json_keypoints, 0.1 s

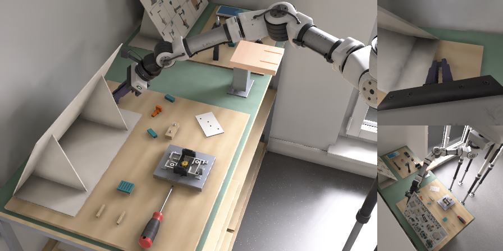R 1014 -14 891, 67 32 -67, 42 -91 0, 10. Base. Camera 402 960 1841, 25 -67 -70, -94 -34 0
{"arm": {"points": [933.4, -52.2, 971.5, 1007.8, -0.7, 891.2, 1020.4, -27.6, 891.1]}, "base": [0.0, 0.0, 0.000]}

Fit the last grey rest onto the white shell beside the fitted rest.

{"arm": {"points": [933.4, -52.1, 976.4, 1009.8, -5.1, 896.2, 1018.3, -23.2, 896.2]}}
